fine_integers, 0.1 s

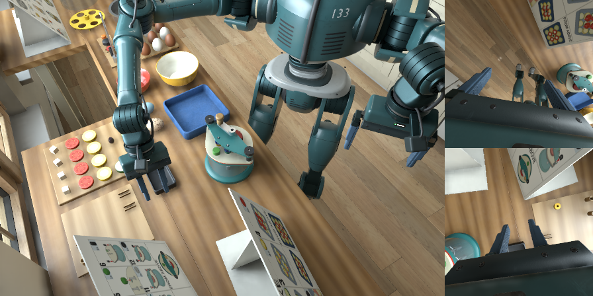R 610 -243 128, 29 28 -92, 77 -63 5, 40. L 448 219 326, 0 0 -100, 0 -100 0, 110. Base. Camera 921 92 869, -54 -25 -80, -38 92 -3
60981,-24286,12845,-26631,-12775,-5856,3966,44792,21901,32645,-31382,-35,52,11000,0,0,0

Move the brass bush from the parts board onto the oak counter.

64437,-26298,10873,-27883,-8489,-7887,3966,44800,21920,32639,-31381,-37,57,11000,1,0,0
